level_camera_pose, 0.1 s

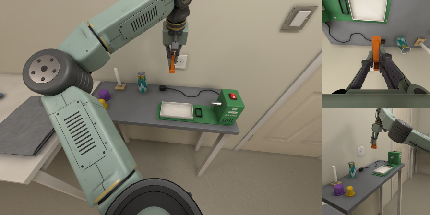R 50 253 533, 2 94 35, -100 0 6, 11. Base. Head -8 46. Camera 522, 0 72 69, 100 0 0
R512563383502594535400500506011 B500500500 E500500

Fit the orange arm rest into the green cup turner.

R522571378502594534400500507000
